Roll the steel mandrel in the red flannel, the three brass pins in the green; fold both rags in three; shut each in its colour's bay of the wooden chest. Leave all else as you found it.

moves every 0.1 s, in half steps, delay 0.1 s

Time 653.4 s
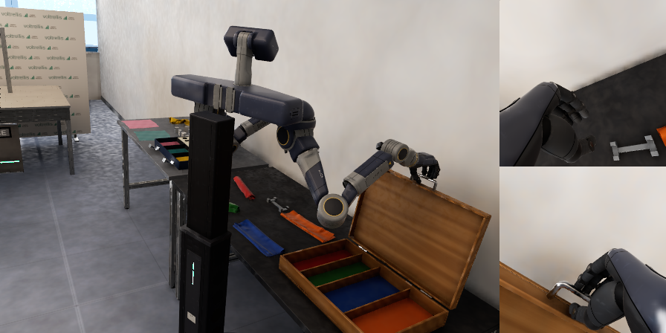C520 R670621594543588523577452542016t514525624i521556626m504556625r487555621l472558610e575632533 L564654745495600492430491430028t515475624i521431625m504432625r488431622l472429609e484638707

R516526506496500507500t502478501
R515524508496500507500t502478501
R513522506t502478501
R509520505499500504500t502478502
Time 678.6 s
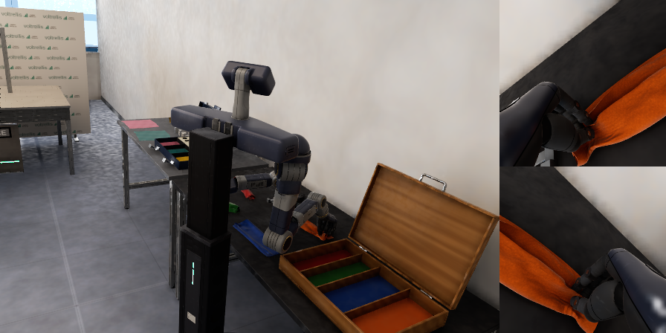C520 R604728670498600504575499566002t517534625i523551626m505551625r487547622l472549609e542693588 L575728709504600496414501448000t516464625i522449626m504450626r488453622l473451609e475687682

hold
R500506497
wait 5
R499498499 L499496499
R500490497 L499486499
R500482497 L499480499
R499478499 L499478499
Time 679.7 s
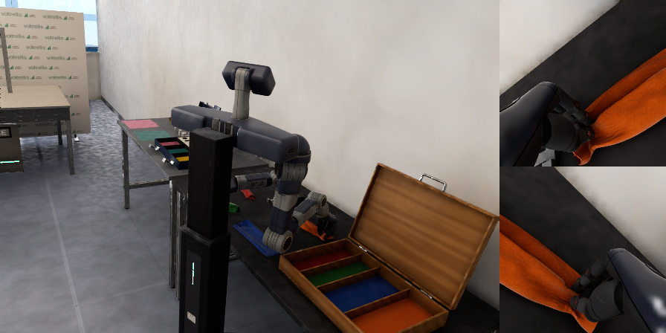C520 R605726669497600504575499566002t517534625i523550626m505551625r487547622l472549609e542693588 L575726709503600496414501448000t516463625i522449626m504450626r488453622l473451609e475687682

R499478499 L499478499
R499478499 L499478499
R499478499 L499478499
R499478499 L499478499
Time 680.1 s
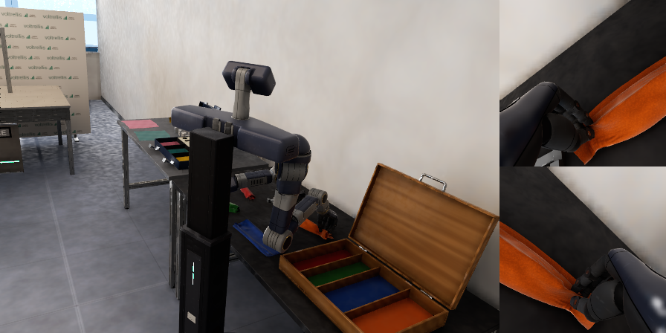C520 R605722669497600504575499566002t517534625i523550626m505551625r487547622l472549609e542693590 L575721709503600496414501448000t516463625i522449626m504450626r488453622l473451609e476686683

R499478499 L499478499
R499480499 L499480499
L500488497
R499496499
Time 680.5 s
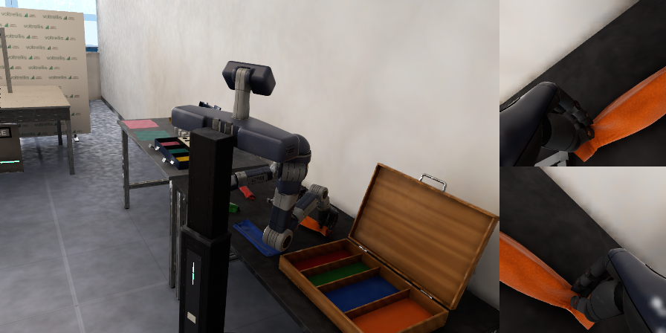C520 R605718669497600504575499566002t517534625i523550626m505551625r487547622l472549609e542692591 L575717709503600496414501448000t516463625i522449626m504450626r488453622l473451609e476686684

L499500499
hold
hold
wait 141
R499488499 L499488499
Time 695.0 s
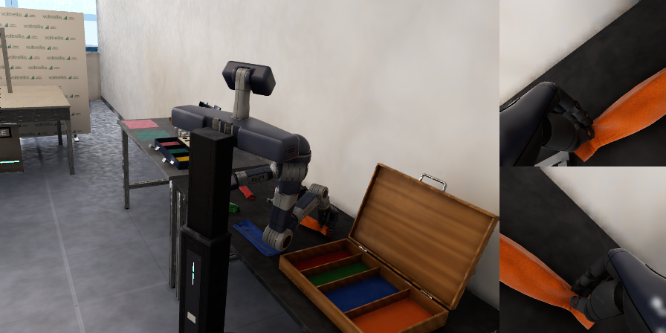C520 R605718669497600504575499566002t517534625i523550626m505551625r487547622l472549609e542692591 L575717709503600496414501448000t516463625i522449626m504450626r488453622l473451609e476686684

R497474497 L497476497
R493462496 L493464496
R490456494 L491456495
R488458492 L488458495
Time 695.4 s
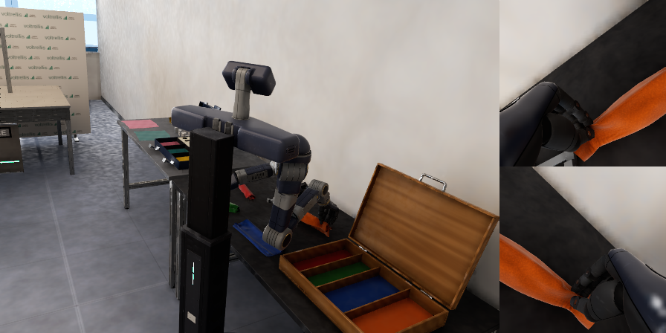C520 R603710669497600504575499566002t517534625i523550626m505551625r487547622l472549609e541692594 L574710709503600496414501448000t516463625i522449626m504450626r488453622l473451609e477685685

R485464492 L486464495
R480466493 L480468493
R474468493 L475470492
R470470492 L470472489
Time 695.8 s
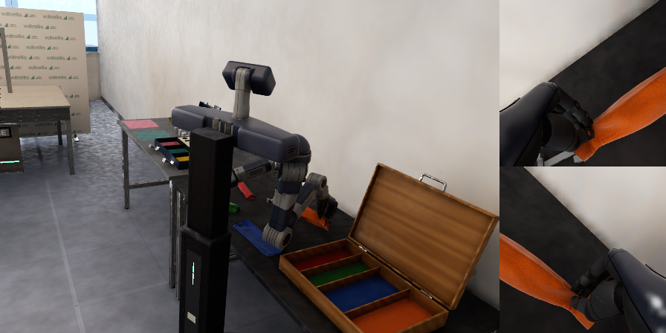C520 R599703667498600504575499566002t517534625i523550626m505551625r487547622l472549609e541692594 L570703708504600496415501448000t516463625i522449626m504450626r488453622l473451609e476685685

R464474489 L464472489
R458476487 L460476488
R454478489 L454478489
R450482487 L448480486e473510482
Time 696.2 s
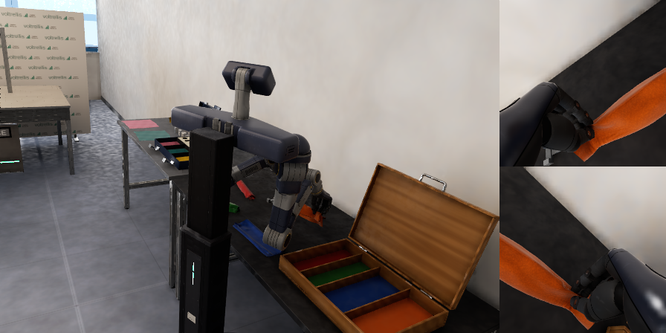C520 R591697665498600504575499566002t517534625i523550626m505551625r487547622l472549609e541692591 L562698705504600496414501448000t516463625i522449626m504450626r488453622l473451609e472687681

R447486488 L447484488
R454490489 L454490489
R465494491 L465494491
R483496495 L483498495
